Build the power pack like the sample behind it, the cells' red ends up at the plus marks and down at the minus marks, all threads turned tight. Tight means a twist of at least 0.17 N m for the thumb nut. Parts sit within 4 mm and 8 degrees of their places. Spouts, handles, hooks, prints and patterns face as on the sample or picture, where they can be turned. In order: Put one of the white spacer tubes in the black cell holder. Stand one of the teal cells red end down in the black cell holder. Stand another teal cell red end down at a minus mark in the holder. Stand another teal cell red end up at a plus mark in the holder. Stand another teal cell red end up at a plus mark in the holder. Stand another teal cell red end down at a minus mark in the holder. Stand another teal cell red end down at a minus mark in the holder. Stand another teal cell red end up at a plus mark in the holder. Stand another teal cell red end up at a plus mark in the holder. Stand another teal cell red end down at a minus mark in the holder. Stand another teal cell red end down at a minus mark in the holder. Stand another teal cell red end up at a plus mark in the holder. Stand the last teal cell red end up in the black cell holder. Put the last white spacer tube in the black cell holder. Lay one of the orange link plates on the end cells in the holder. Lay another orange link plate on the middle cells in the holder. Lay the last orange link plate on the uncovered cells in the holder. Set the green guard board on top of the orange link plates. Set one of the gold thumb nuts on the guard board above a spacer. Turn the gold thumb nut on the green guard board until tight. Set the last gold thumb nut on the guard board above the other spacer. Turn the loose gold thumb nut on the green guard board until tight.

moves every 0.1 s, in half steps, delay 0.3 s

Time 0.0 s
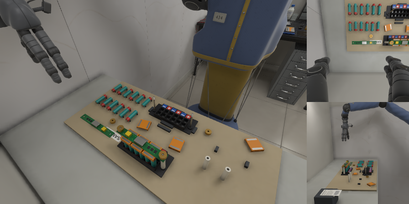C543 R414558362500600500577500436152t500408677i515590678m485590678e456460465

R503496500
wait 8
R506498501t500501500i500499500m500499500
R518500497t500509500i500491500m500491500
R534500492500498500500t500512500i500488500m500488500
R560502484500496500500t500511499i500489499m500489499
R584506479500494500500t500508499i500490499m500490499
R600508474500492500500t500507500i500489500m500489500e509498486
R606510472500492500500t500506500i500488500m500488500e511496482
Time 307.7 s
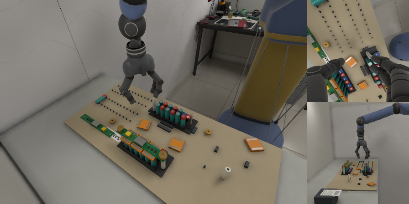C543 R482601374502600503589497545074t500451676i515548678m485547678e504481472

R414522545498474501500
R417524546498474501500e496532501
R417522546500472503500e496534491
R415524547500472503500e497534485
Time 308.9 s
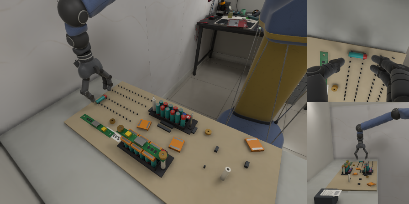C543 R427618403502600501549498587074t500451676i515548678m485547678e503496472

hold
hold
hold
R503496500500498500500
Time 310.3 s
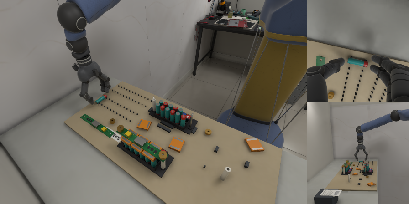C543 R424623404501600502545498590074t500451676i515548678m485547678e502499470

hold
hold
Rt500504500i500496500m500496500
Rt500512500i500488500m500488500
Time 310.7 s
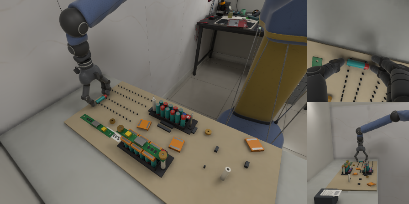C543 R424627404501600502544498590074t500451676i515548678m485547678e502501470

Rt500502500i500499500m500499500
Rt500505499i500496499m500496499
Rt500508499i500495499m500494499
Rt500511498i500491499m500491499
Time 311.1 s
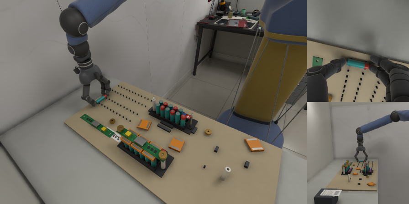C543 R424626404501600502544498590062t500457677i515541678m485541678e502501470

hold
R504490502t500510499i500495500m500490499
R505484504i500496500m500488499
R517476503m500487498
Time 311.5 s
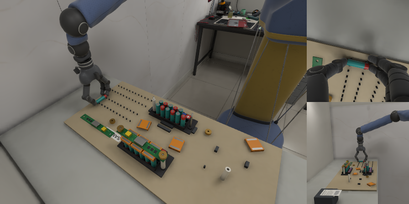C543 R424627404501600502544498590056t500460676i515536677m485542678e502501470

R533472501500498500500t500509499i500497500m500486498
R557476500
R583484502500498500500
R597492501500498500500
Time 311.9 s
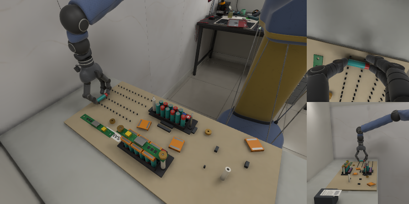C543 R427623404501600502543498590053t500461677i515531677m485542678e502498474

R604496501502496499500e501498549
R607498501500496497500e502498543
R609498500e501504536
R610498502500498497500t500508498i500501500m500487498e502504533
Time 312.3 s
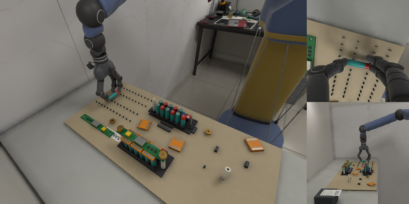C543 R444621404500600502542499591052t500461677i515530677m485542678e502497485

R608500503500496497500e502504530
R607500501500496497500e502506526
R606498500500496497500m500486498e501504519
R605498498t500509498e501504512
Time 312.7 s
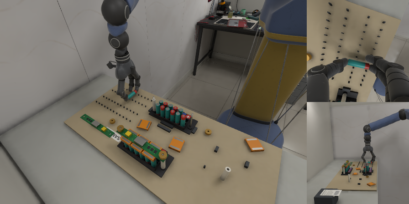C543 R467622404500600502540498592052t500461677i515530677m485542678e503496496

R597500501502498499500e500506507
R577504501502498499500e499508498
R553510501500498497500e499504498
R527514500
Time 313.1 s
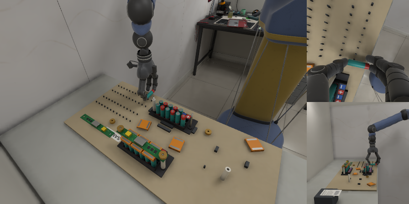C543 R492622403500600502537499593052t500461677i515531677m485542678e503497502

R511514502
R503510500
R503506500
hold
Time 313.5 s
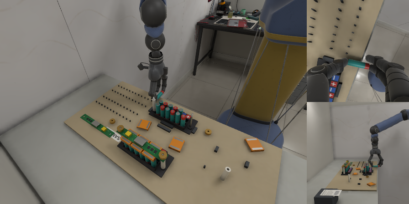C543 R499625403500600502536498593052t500461676i515531677m485542678e503498501

hold
hold
hold
hold
hold
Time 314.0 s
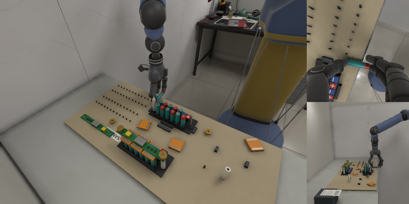C543 R499626403501600502536498593052t500462676i515531677m485543678e503498501

hold
Rt500504499m500492499
Rt500499500m500499500
Rt500498500i500502500m500501500
Rt500497500i500503500m500503500
Rt500497500i500505500m500504500
Rt500494500i500511500m500506500
Rt500493501i500511501m500503500
Rt500493501m500499500
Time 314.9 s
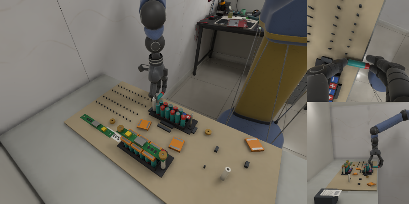C543 R499626403501600502536498593057t500459676i515533677m485545679e503498501

Rt500494500m500496499
Rt500495500i500502500
R501496502m500498500
R501490502
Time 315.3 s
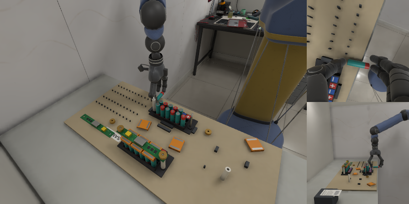C543 R499626403501600502536498593069t500454677i515544678m485548679e503498501

R503482500t500501500
R503476500t500503500
R503476500
R503480500
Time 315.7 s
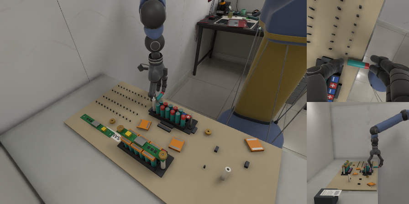C543 R499625403501600502536498593072t500450677i515545678m485545678e503498501

R503486500
hold
hold
hold
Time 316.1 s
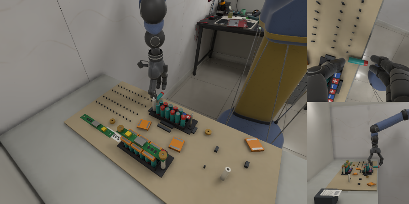C543 R499621403501600502536498593070t500453677i515545678m485545678e503498502

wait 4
R504496502497504502500t500508500i500492500m500491500
R504496505492508503500t500512500i500488500m500488500
R506494508487516502500t500512500i500488500m500488500
R507494510482522503500t500512500i500488500m500487500
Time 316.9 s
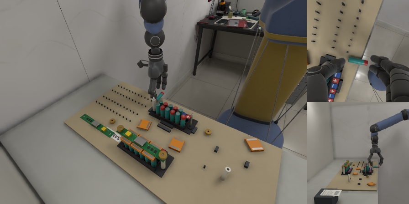C543 R499621403501600502536498593069t500453677i515545678m485545678e503497502

R508494511479526505500t500501500i500499500m500499500
R508494511476530505500t500505499i500497499m500496499
R509496513475530506500t500504500i500496500m500496500
R509496513475530506500t500505500
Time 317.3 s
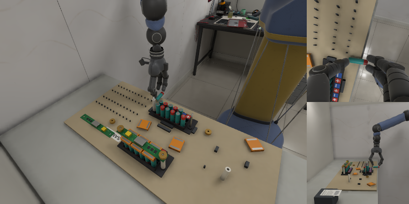C543 R499621405498600491549509587040t500468677i515531678m485530678e506501516

R510494510476530505500t500505500i500496500m500495500
R510494510476530505500t500502500i500499500m500498500
R510496510475530506500t500505499i500496499m500496499
R509496513475530506500t500501500i500499500m500499500
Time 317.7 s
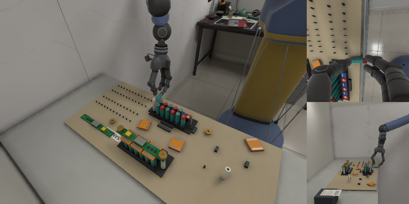C543 R501620406491597477564524573033t500471677i515528678m485527678e510505529

R509498513475528503500t500504499i500496499m500496499
R509500513473526500500t500499500i500499500m500501500
R508500511470524497500
R508502511469522495500t500498501
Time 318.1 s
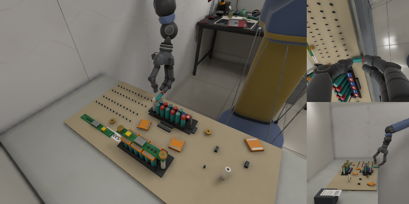C543 R502620408480591464577538551026t500476676i515525678m485523678e515509543

R508504511468522494500
R508504511468522494500
R508506511468522494500e534504550
R510504510466522495500e525490538
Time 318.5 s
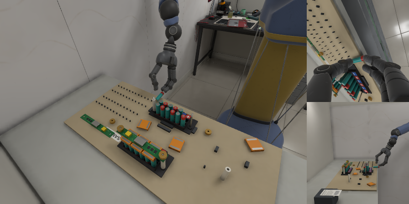C543 R503620410473583450586544527026t500475676i515524678m485524678e523512556

R510506510466522495500e516484525
R510506510468520494500e505482506
R510506510468520494500e494482492
R510506510466520495500e488488484
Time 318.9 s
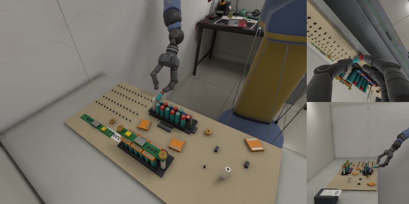C543 R504621412467571438590543501027t500474677i515524678m485524678e529513566

R507506510465520493500
R505506506466516490500
R505506504466512490500
R504508502465510489500
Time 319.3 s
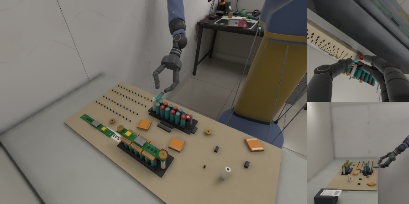C543 R505622414459557429591536477027t500474677i515524678m485524678e529509565

R504508499463510487500
R503510500462510488500
R504508499463508490500
R504508499465508489500
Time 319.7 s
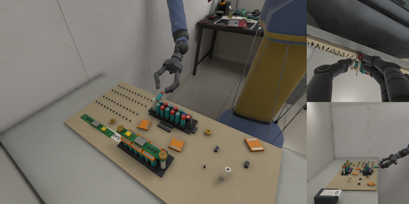C543 R506624415455540420589517458027t500474677i515524678m485524678e522511555

R504508499463510487500
R506508498465510489500
R506506495473508493500e477556418
R502504493481504494500e490544448
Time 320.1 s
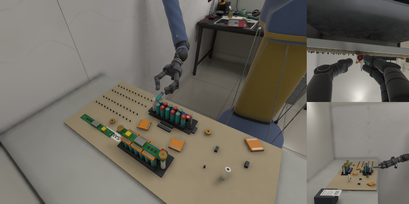C543 R506626415453523415587495450027t500474677i515524678m485524678e513518535

R502502493485504496500e496538471
R502502493485504496500e501540484
R500502493486504495500e506538498
R496500491486502495500e509536506
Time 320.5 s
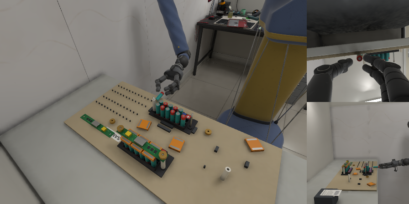C543 R505627415450511414584482449027t500474677i515524678m485524678e510525525

R496498488488500497500e509532506
R496498491490500497500e507524502
R498498494493500498500e505516504
hold
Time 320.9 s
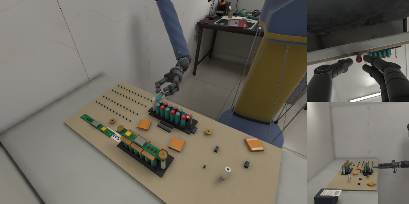C543 R505628413448504414582473449027t500474677i515524678m485524678e511533524

hold
hold
hold
hold
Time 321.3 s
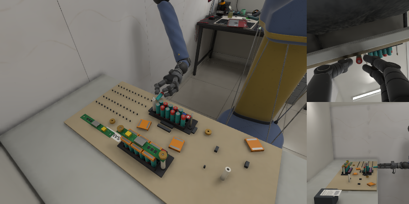C543 R504628411448500414581469451027t500474677i515524678m485524678e512536525

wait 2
Rt500506500i500496501m500496501
hold
Rt500506500i500496500m500495500
Rt500506500i500494500m500494500
Rt500505500i500494500m500494500
Rt500506500i500495500m500494500
Rt500500499i500500499m500494499
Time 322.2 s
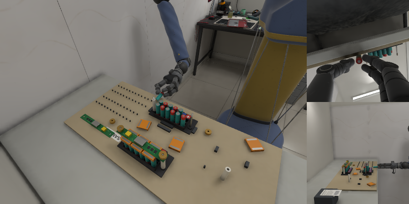C543 R504628411448500414581469451018t500480677i515520678m485521679e512536525

Rt500500499m500494499
Rm500494500
Rm500495500
Rt500502499i500498499m500500499
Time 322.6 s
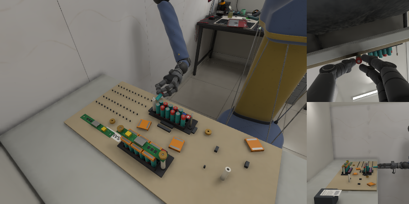C543 R504628411448500414581469451009t500484677i515518679m485514678e512536525

Rt500506498i500495499m500498498
Rt500509497i500492498m500496498
Rm500496498
Rt500508497i500491497m500496499
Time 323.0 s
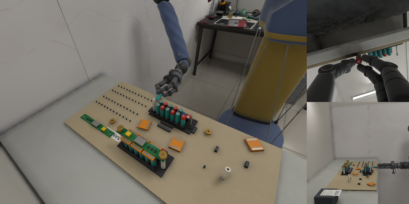C543 R504628411448500414581469451007t500483676i515519678m485508678e512536525

Ri500489496
R503494500
R503490500
R503482498503500500500e503488518
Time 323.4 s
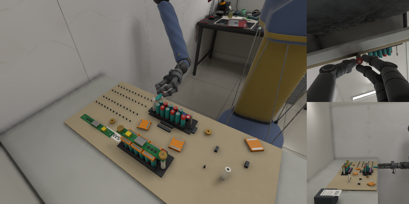C543 R504628411448500414581469451002t500487676i515519678m485504676e512536525

R505472494508498504500e506476532
R509464491516496508500e507458544
R511462485525494511500e510446552
R514460478529494513500
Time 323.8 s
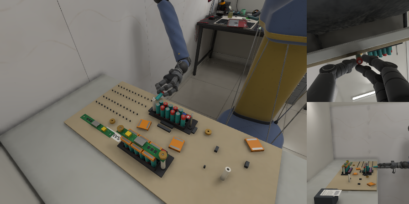C543 R504626411448501414581470451002t500487676i515519678m485503676e512535527

R514458475532492514500
R514460475535490514500
R514460475535490514500
R514460475535492514500
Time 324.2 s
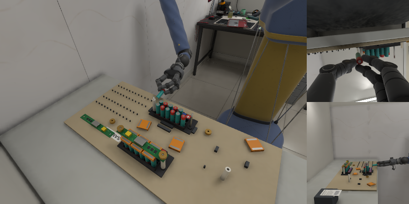C543 R506619407450511414585484449002t500487676i515519678m485503676e514524537

R514460475535492514500
R516460474535490514500
R517460473535490514500
R516462474535490514500
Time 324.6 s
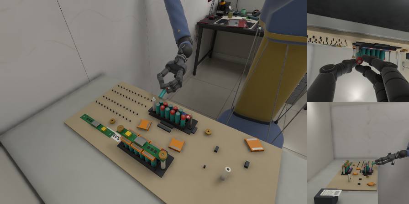C543 R508612402453528416588507453002t500487676i515519678m485503676e517512545

R516464474535490514500
R516468474535488511500
R516474474535484511500
R516478474534482510500
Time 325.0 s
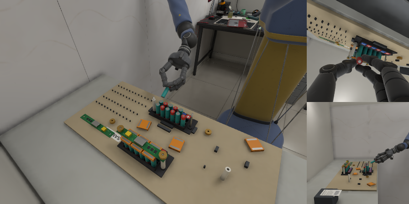C543 R511605396454544423589528463002t500487676i515519678m485503676e519506550

R516482474533482508500
R516482474535482507500
R516486474535480507500
R516486474533480508500
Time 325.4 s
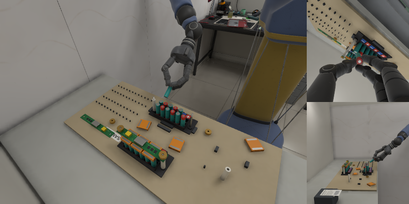C543 R514600390457558431589543482002t500487676i515519678m485503676e518505549

R516486474532478506500
R517488473534478505500
R517490473532478504500
R519490471532476504500
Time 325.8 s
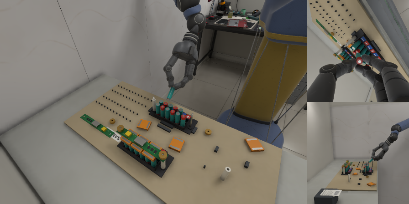C543 R517597385463571441586550506002t500487676i515519678m485503676e513509538

R517490473531474502500e478506415
R519492471529474499500e481500420
R517490473526474498500e484494430
R518492474525472497500
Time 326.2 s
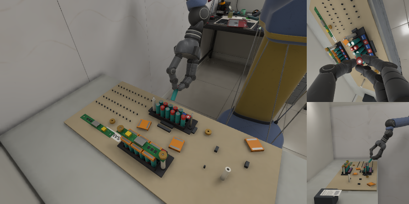C543 R519595379469582452581549532002t500487676i515519678m485503676e507514520

R516492474525472497500t500506498i500488496e490492428
R516490471526470496500e489478424
R516490471525470497500e493464419
R516488474526472498500e493456419
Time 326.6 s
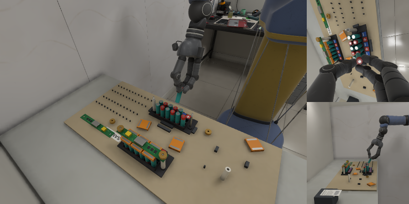C543 R522594373479591463573539556002t500487676i515519678m485503676e504513504

R516488474526472498500
R516490471525472497500e502444417
R516496474524472495500e506438419
R512498476523474498500e508442420
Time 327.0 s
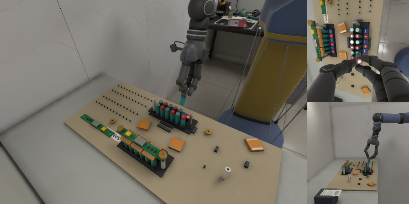C543 R525593368488597478558525577002t500486676i515518678m485503676e502506487

R512518479517480500500e509464431
R509540489510488500500e509480451
R505554496504494499500e506480474
R501556502e506482478
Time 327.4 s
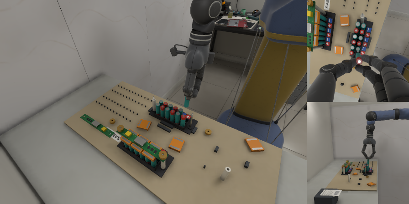C543 R528592362494600493541508591002t500486676i515518678m485503676e503494468

R501540502e503488490
R504522502e502494493
R506508501
hold
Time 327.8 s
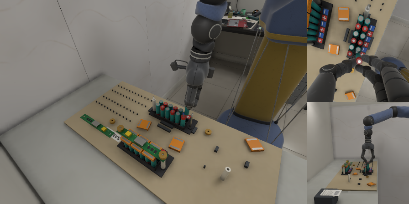C543 R529604361495600499536503593002t500486676i515518678m485503676e505489460

hold
hold
hold
hold
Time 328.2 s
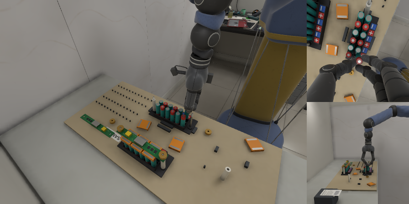C543 R529607361495600498536504593002t500486676i515518678m485503676e505488460

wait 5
R500498500
R496498495
R497500492
R501504494
R502506499
R501506502
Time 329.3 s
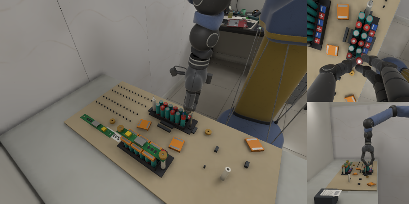C543 R528608360495600498536504593002t500486676i515518678m485503676e505488459

R501508502
R502508499
R502508499
R503508500
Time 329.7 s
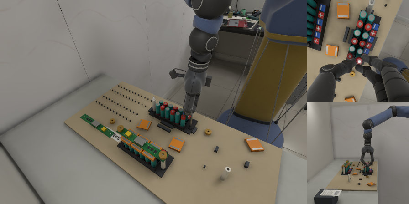C543 R528610359495600498536504593002t500486676i515518678m485503676e505489459

R503508500
hold
hold
hold
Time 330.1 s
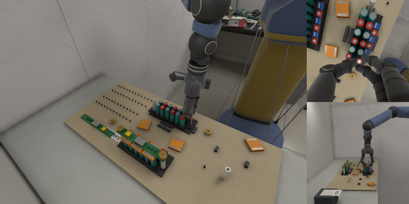C543 R528612359495600498536504593002t500486676i515518678m485503676e505490458

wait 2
Rt500503499i500493498
Rt500501500i500499500
Rt500499500i500501500m500502500
Rt500497500i500502500m500503500
Rt500496499i500503499m500505500
